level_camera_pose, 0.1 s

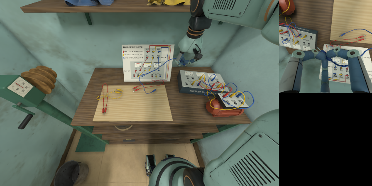R 233 301 431, 11 98 15, -89 3 46, 7, tips 0 -8 129, 12 5 133, -12 5 133. Base. Camera 1521, 0 80 60, 100 0 0
R558575358511598515411503546007t500500500i500500500m500500500 B500500500

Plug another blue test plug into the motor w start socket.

R573577352511598514428498569000t500501500i490497493m510497493
